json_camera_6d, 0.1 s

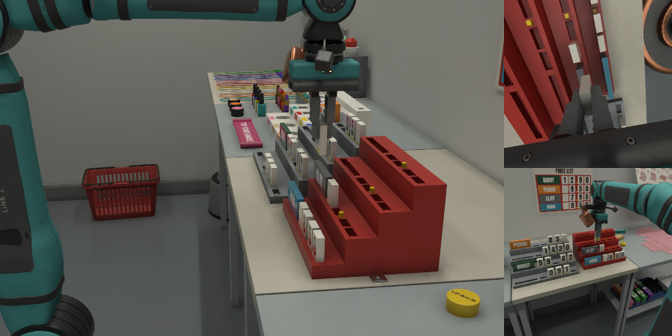R 121 -64 983, 1 95 32, -99 4 -10, 11. Camera 432, -1 -95 -31
{"arm": {"position": [0.121, -0.064, 0.983], "rotation": [0.105, 0.319, -0.942, -0.994, 0.042, -0.097], "gripper": 0.011}}

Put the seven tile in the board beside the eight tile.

{"arm": {"position": [0.137, -0.039, 0.930], "rotation": [0.105, 0.310, -0.945, -0.994, 0.042, -0.096], "gripper": 0.000}}
